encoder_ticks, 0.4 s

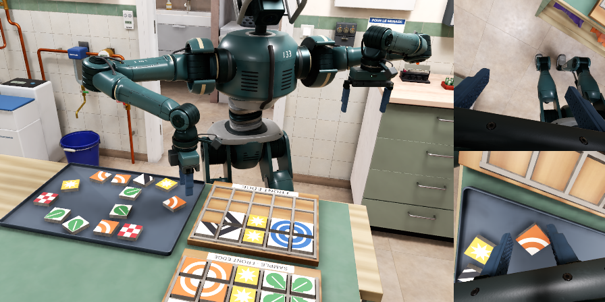R joints 105 74 -117 125 -94 78 -45, 356 -314 64, 1 -1 -100, 100 9 1, 50. L joints 117 65 -91 128 -66 101 -126, 320 241 244, 0 0 -100, -22 -98 0, 110. Torso joints 404. Base. Camera 1247 -456 640, -85 25 -46, 26 96 3
3243,2895,721,3467,974,2931,1532,50,3376,2784,1017,3509,1297,3201,609,110,404,0,0,2048

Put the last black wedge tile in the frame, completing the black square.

3251,3223,737,3591,911,3028,1057,50,3377,2784,1017,3509,1297,3202,609,110,404,0,0,2048
